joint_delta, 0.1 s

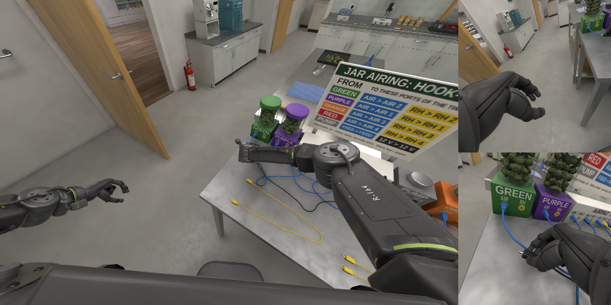R joints 73 10 -114 65 39 -69 148, 627 -82 37, 32 19 -93, 51 -86 0, 8, tips 12 30 104, 19 50 106, 4 51 104, -8 35 47, -18 35 43. L joints 30 109 -78 122 -32 1 143, 336 401 140, 3 -37 -93, -100 -8 0, 21, tips 12 -22 105, 20 -56 106, 5 -56 105, -8 -34 56, -18 -33 50. Torso joints 840. Base. Head 4 50. Camera 130 7 656, 64 4 -77, 7 -100 0

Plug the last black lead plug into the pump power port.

R524535482638453499497492t505527487i497483493m501489495r500500500l500500500 L501500499500500500500500t500500500i499499500m500500500r500500499l501500499 B500500500
